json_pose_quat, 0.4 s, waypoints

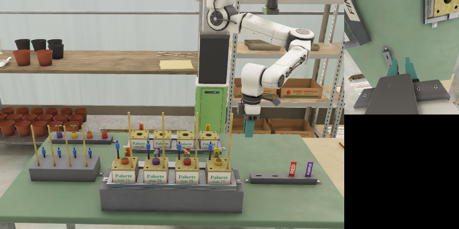R 786 78 167, 0 0 -100, -100 -2 0, 22. Base. Camera 1905 -155 738, -91 -4 -41, -5 100 0
{"arm": {"position": [0.786, 0.078, 0.167], "rotation": [0.001, 0.715, -0.700, -0.002], "gripper": 0.022}, "base": [0.000, 0.000, 0.000]}

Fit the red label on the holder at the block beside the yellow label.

{"arm": {"position": [0.850, 0.211, 0.138], "rotation": [0.000, 0.715, -0.699, -0.001]}}
